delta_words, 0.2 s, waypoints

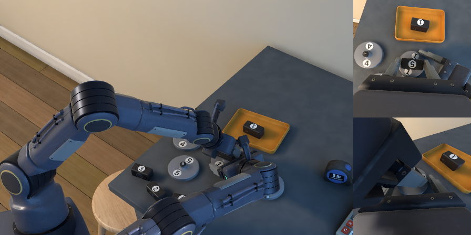R 10 1274 1095, -38 52 76, 89 0 45, 89. L 5 1237 1104, 28 87 42, 84 0 -55, 63. Camera 2162, -8 70 71, 99 11 0

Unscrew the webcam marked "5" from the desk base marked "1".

R right 1 tipaway 0 close 15 L right 1 down 1 near 1 cw 1 open 9
